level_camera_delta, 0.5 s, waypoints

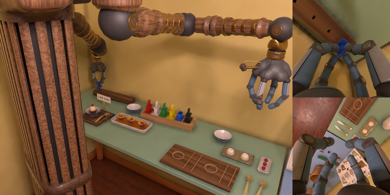R 470 427 858, 0 100 0, 72 0 70, 55, tips 0 -37 179, 27 0 179, 0 37 179, -27 0 179. L -393 780 1922, 0 100 0, -49 0 -87, 30, tips 0 24 179, 20 0 179, 0 -25 179, -19 0 179. Base. Camera 898, 0 43 90, 100 -1 0

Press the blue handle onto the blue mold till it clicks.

R500500500500500500499i499500500m500500500r500500500 L500500500500500500477t500491497i485500495m499511496r514500496 B500500500
